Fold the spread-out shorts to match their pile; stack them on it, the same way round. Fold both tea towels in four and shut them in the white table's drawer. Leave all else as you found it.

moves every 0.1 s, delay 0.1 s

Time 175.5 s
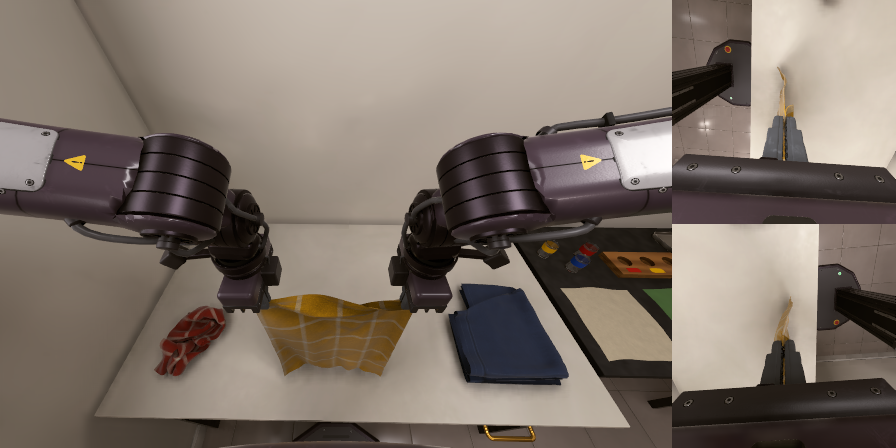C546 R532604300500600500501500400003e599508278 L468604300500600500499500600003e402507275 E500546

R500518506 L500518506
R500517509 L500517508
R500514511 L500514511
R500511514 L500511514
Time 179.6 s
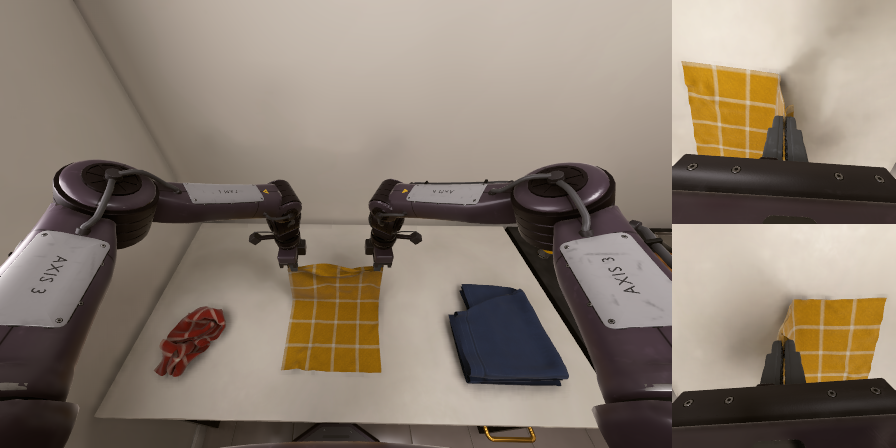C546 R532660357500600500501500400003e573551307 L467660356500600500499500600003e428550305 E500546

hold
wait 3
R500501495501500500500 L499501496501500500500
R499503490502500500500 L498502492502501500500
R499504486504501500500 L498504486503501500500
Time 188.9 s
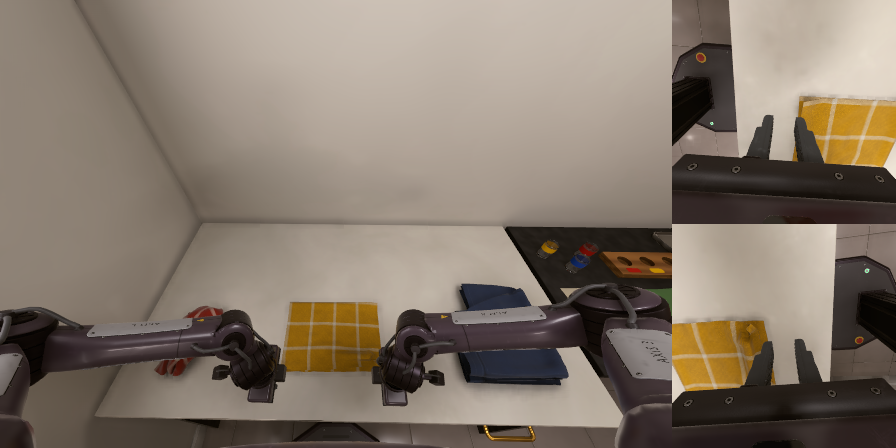C546 R533686286500600509499509400025e602586285 L460686287500600509501491600025e390586272 E500546

hold
hold
B498499500
B494495500
B488489500
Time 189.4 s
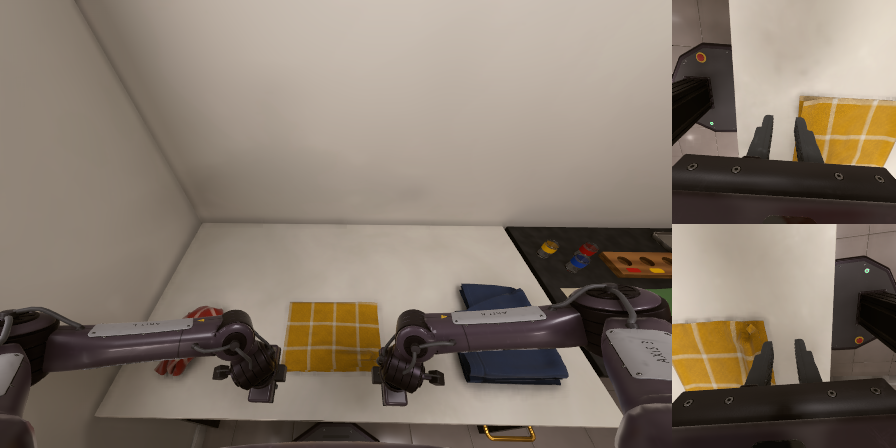C546 R533686286500600509499509400025e602586284 L460687287501600509501491600025e391586272 E500546

B481483500
B475478500
B469474500
B465469500
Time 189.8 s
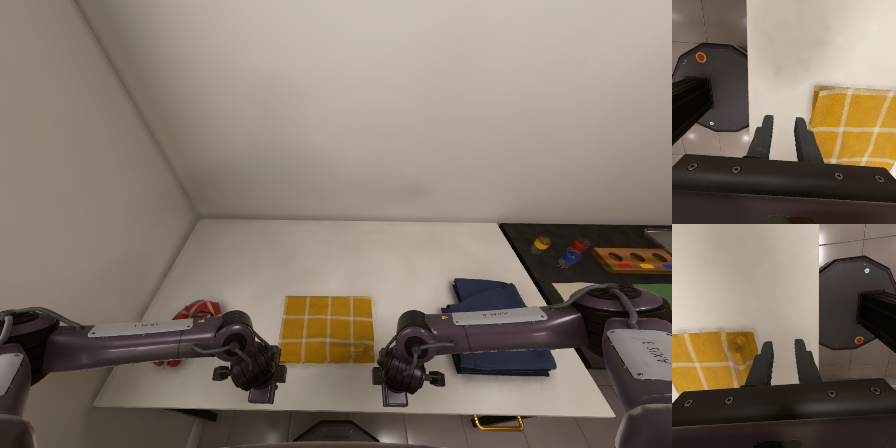C546 R534686285500600509499509400025e603585283 L461687286501600509501491600025e392586271 E500546

B460465500
B456462500
B453459500
B451457500
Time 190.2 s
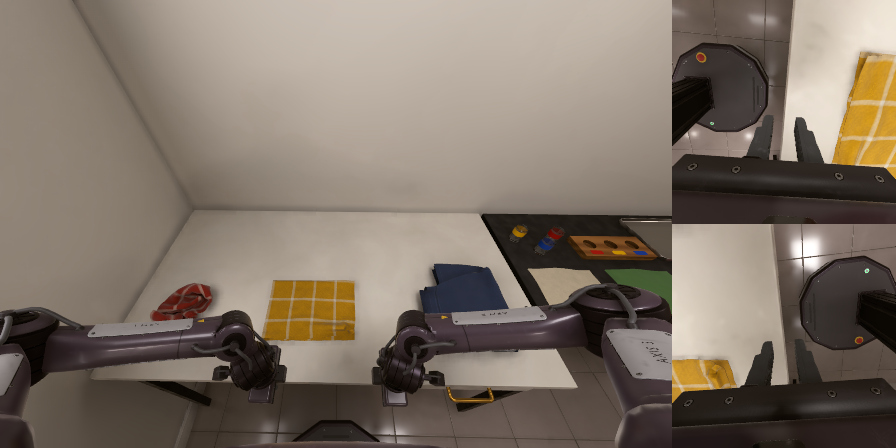C546 R533686286500600509499509400025e603586284 L461687286501600509501491600025e391586271 E500546

B449455500
B447454500
B448455501
B448455501
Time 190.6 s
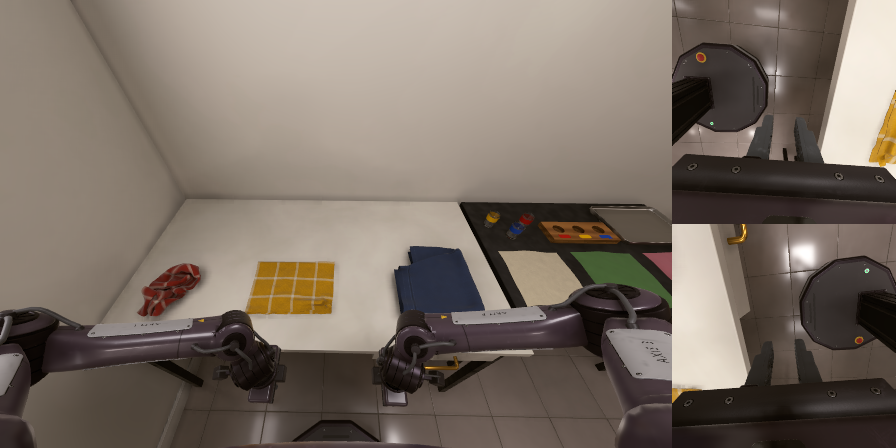C546 R533686286500600509499509400025e602586284 L460686287501600509501491600025e391586272 E500546

B450456500
B452458500
B455461500
B458464500
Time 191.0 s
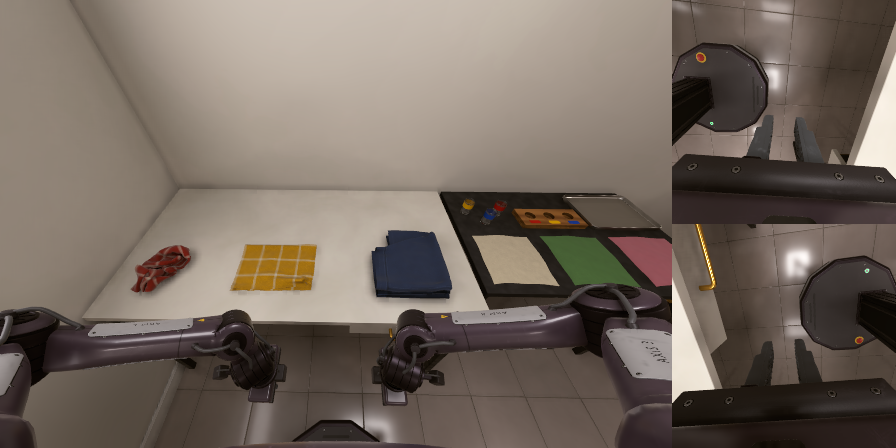C546 R533686286500600509499509400025e602586285 L460686287500600509501491600025e390586273 E500546

B462468500
B468472500
B473476500
B479481500
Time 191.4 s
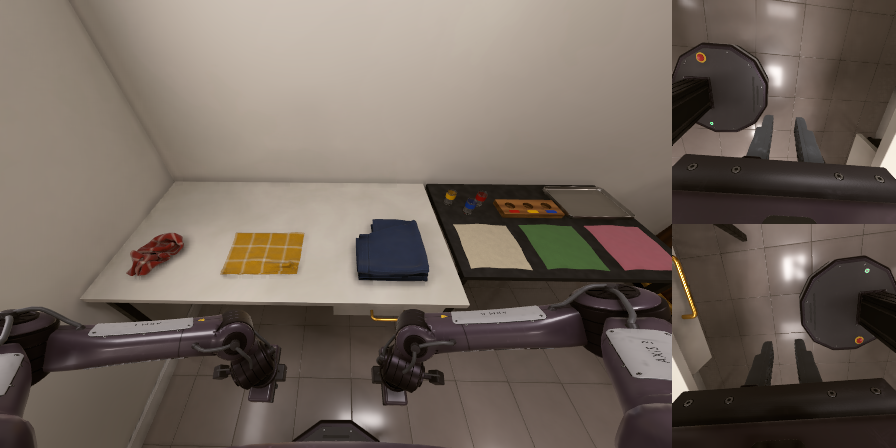C546 R532686287500600509499509400025e601586286 L460686288500600509501491600025e390586273 E500546

B485487500
B491493500
hold
hold
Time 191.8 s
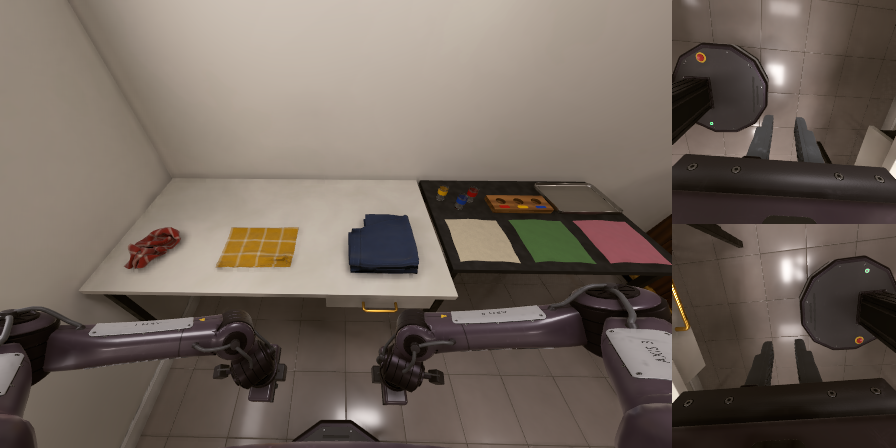C546 R532686287500600509499509400025e601586286 L460686288500600509501491600025e390586273 E500546

hold
hold
hold
hold
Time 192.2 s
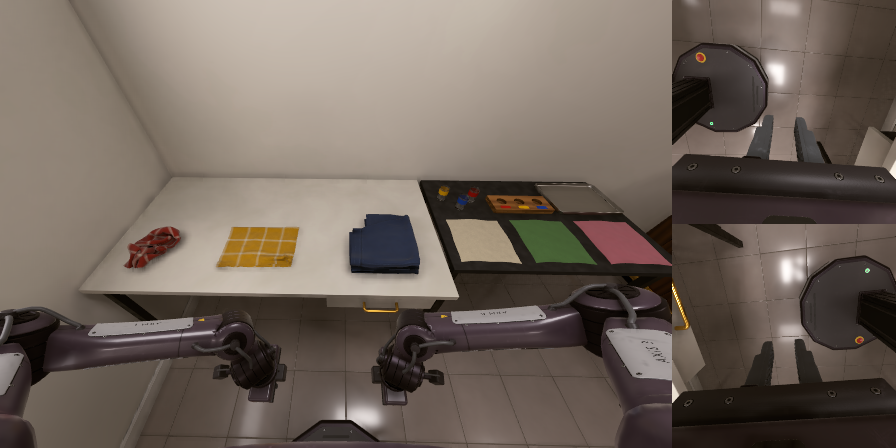C546 R533686286500600509499509400025e602586284 L461687287501600509501491600025e391586272 E500546

hold
hold
hold
R500500499 L500500499
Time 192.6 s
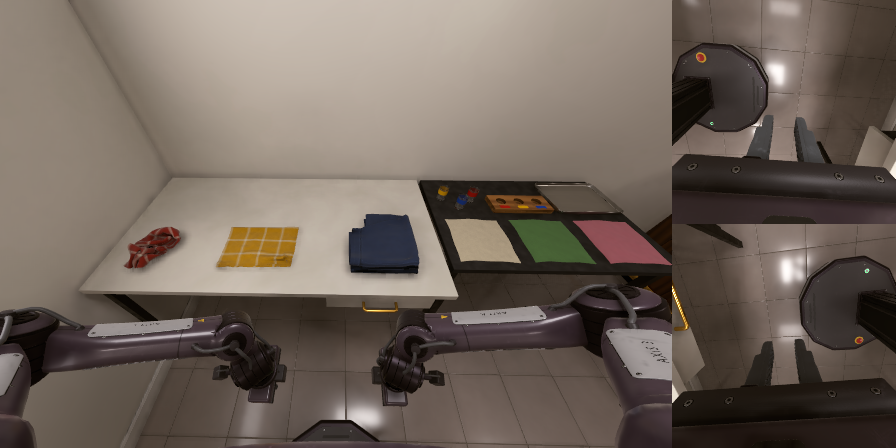C546 R533686286500600509499509400025e602586285 L460686287500600509501491600025e390586272 E500546

R500504499e500504500 L500504499e500505501
R500511499e500511500 L500510499e500511501
R500517499e499517501 L500517499e501518501
R500522499e499521500 L500522499e501521500
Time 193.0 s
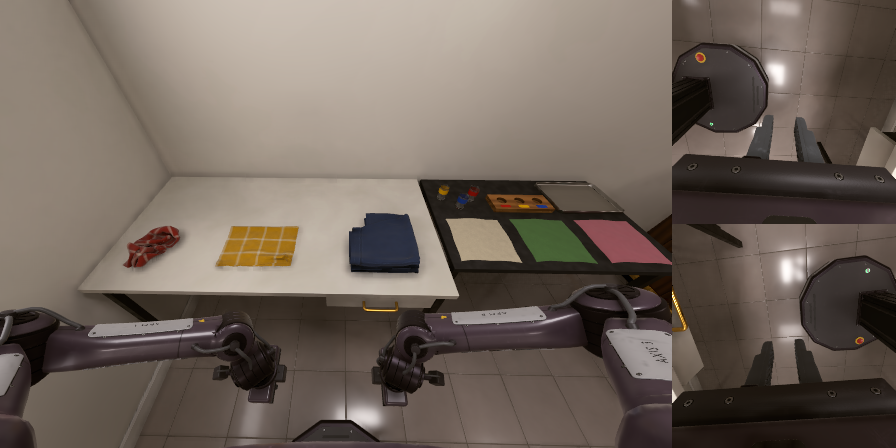C546 R533687286500600509499509400025e602586285 L460687287500600509501491600025e391586272 E500546

R500525499e499522499 L500525499e502523500
R500522499e499521500 L500522499e501521501
R501521499e500521500 L500521499e501521501
R501520499e500520500 L501520500e500521501
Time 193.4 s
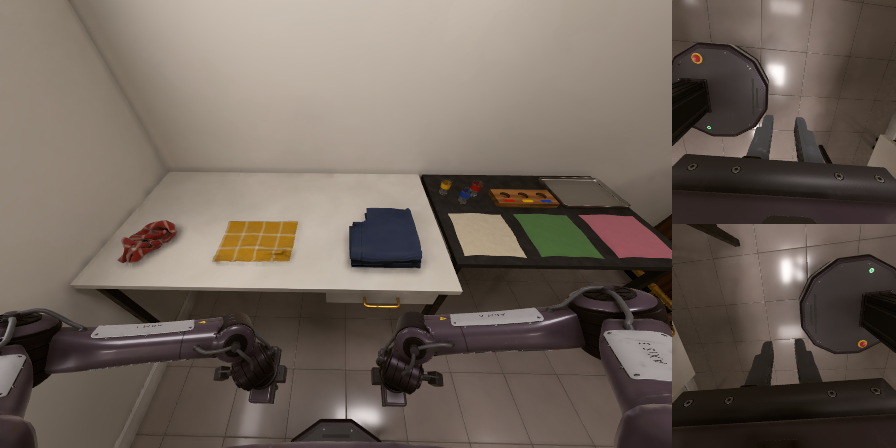C546 R533688286500600509499509400025e602586284 L460688287500600509501491600025e391587272 E500546

R500520499e500520500 L500520499e501521500
R500519499e499519501 L500519499e500520500
R500518499e500519501 L500518499e500520501
R500519499e500520500 L500519500e500520501
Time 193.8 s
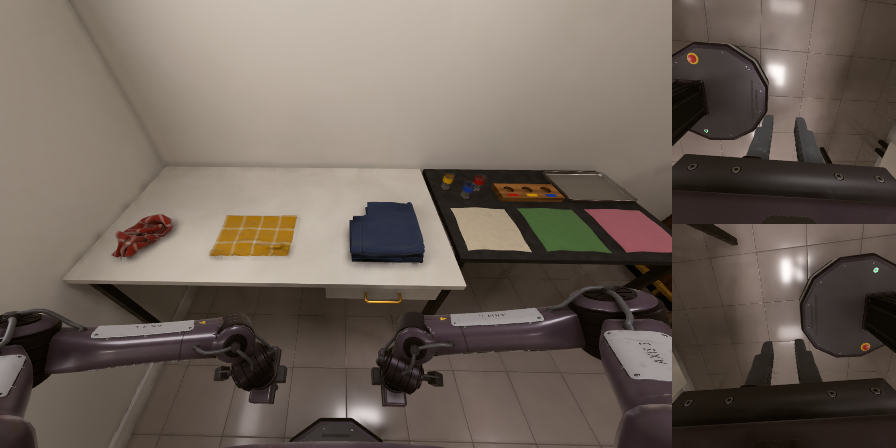C546 R533688286500600509499509400025e602586285 L460689287500600509501491600025e391587272 E500546

R500519499e500520500 L500519499e501520501
R500519499e500520500 L500519499e501520501
R500518500e500519501 L501518499e500520501
R501515499e500518501 L500515499e500519501
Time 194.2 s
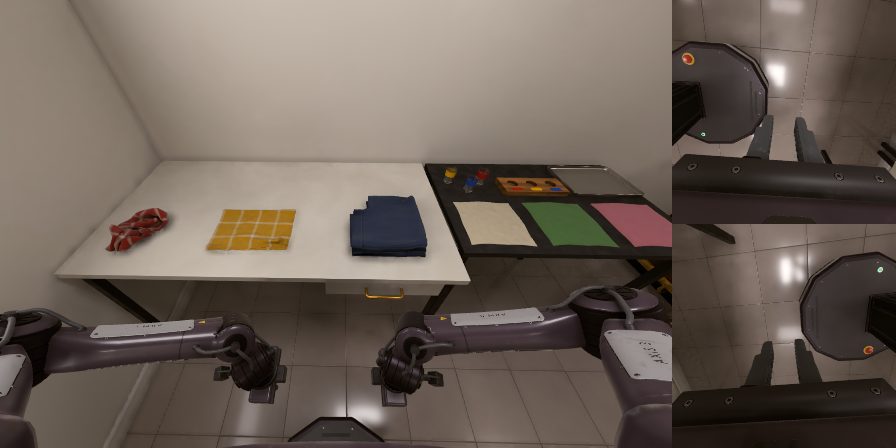C546 R533688286500600509499509400025e602586284 L460688287500600509501491600025e391587272 E500546

R500508499e501512501 L500508499e499513501
R500502499
hold
hold
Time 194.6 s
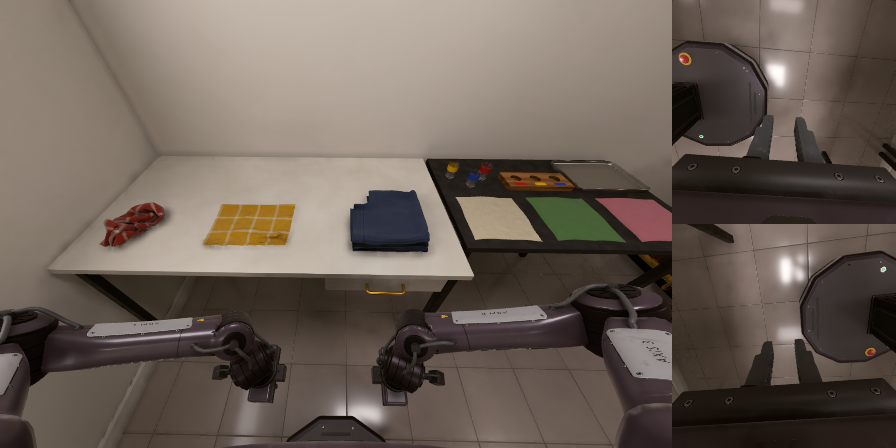C546 R533686286500600509499509400025e602585285 L460686287501600509501491600025e390586272 E500546

hold
hold
R501500505503500500516 L499495501500502500540
R502499512507500500500 L498489503499504500540
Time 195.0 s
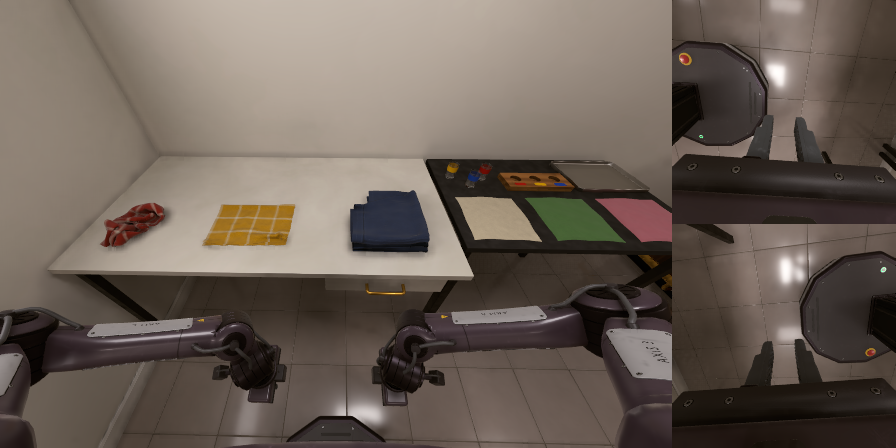C546 R533686286500600509499509400025e602586285 L460686287500600509501491600025e390586272 E500546

R503498519511500500500 L496484504499506500540
R504498525514499500500 L495480506499507501540
R505497527515499500500 L495477506499508501540
R505497528515500500500 L495477507499508501500
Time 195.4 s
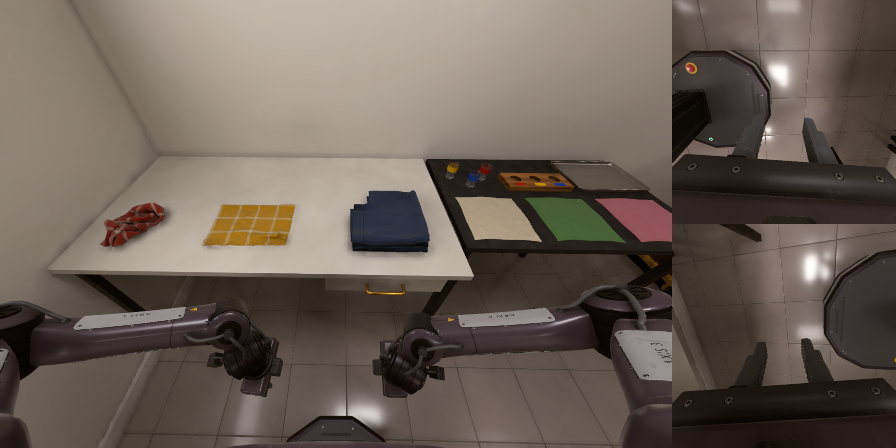C546 R534685296500596527499526404041e604584284 L458678289501600507511493599052e389583273 E500546

R504497527516500500500e501489505 L495477506498508501500
R505497527516500500500 L495477506498508500500
R505496527515499500500 L495477506499508500500
R504496527515499500500e491489514 L494478506499508501500
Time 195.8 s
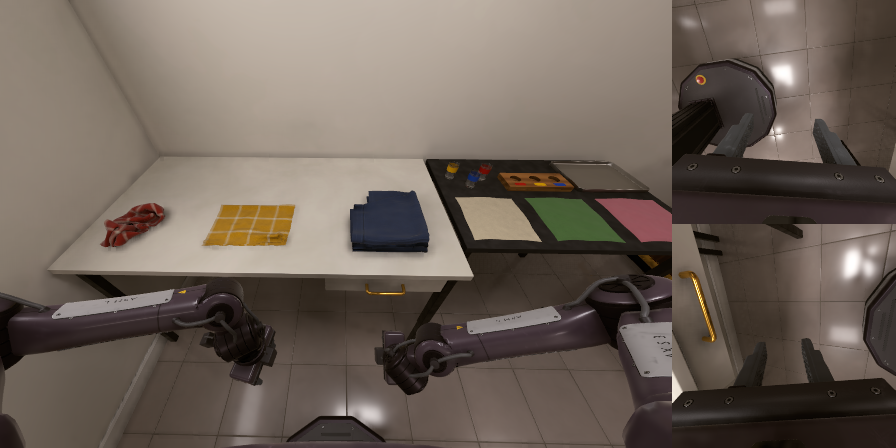C546 R536685308500588548499548412041e605580285 L456669292501600505523495597070e387577273 E500546

R504495527516500500500e487493515 L494478506498508501500e498483506
R504495526516500500500e483495515 L495477506498508500500e498478508
R505495527515500500500e480498515 L495477506499508501500e498478508
R504495527515500501500e484507509 L495477506499508501500e499479506
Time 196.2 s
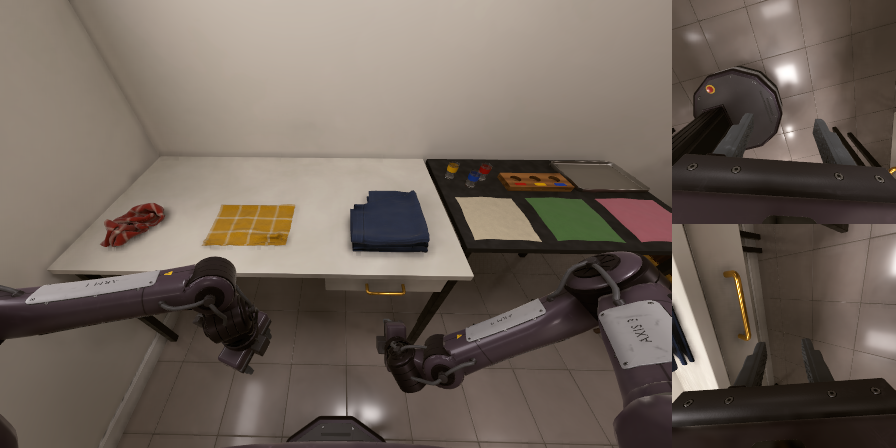C546 R538683320500575567501567425041e600576291 L453658295501600503535497594070e385570275 E500546

R503495526516500501500e490518499 L495477506499508500500e499478504
R505495524515500500500e492524494 L495478505498508500500e499479503
R505495519513500500500e493519495 L496482504499507501500e500483503
R502496514510499500500e493514497 L498487503499505501500e501488503
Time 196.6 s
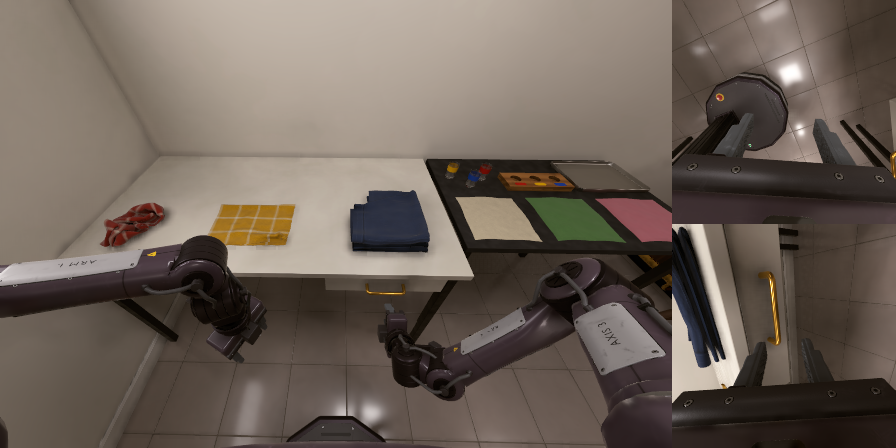C546 R540681330500560580501580440041e595582292 L451650298501600501545499589070e384560276 E500546

R501498507 L499493501
hold
hold
hold
hold
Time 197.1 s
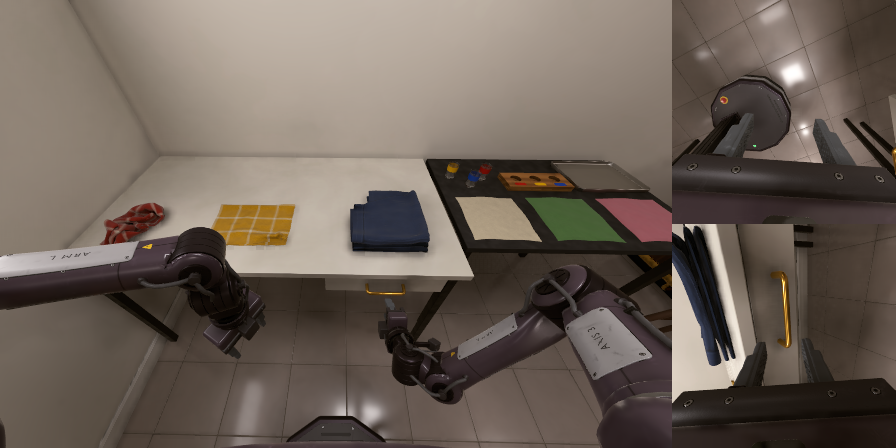C546 R540680335499553585501585447041e593585292 L451646299500600500549500587070e384557277 E500546

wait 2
L500500500
hold
L500499499
hold
R500500499500500500494
R502503503
